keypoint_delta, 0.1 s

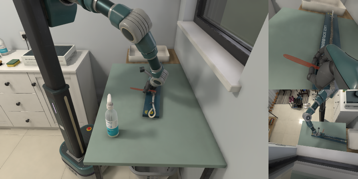R 62 614 840, -44 90 5, 26 7 96, 2, tips 20 34 108, 20 56 108, 6 45 63, -10 43 56, -22 42 51. Base. Camera 638, 0 58 81, 100 1 0

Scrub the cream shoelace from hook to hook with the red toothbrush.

R496500465500500504497499495t501514492i502486490m500499500r500500500l501499501 B500500500
